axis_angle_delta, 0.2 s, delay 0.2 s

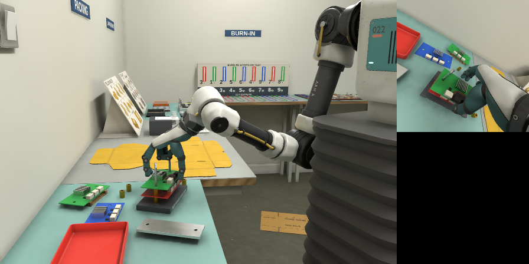R 461 -321 878, 4 -4 -100, 77 -63 6, 73, tips 15 3 124, 24 91 125, 7 90 125, -10 40 66, -21 39 60. Base. Camera 757 500 1190, -42 -88 -22, -90 43 0

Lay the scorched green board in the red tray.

position: -0.1 -0.1 0.0; gripper: 6.3; thumb: 0.0 0.7 0.0; index: 0.0 -0.7 0.0; middle: 0.0 -0.6 0.0; ring: 0.0 0.1 -0.1; little: 0.0 0.0 0.0
base: 0.0 0.0 0.0
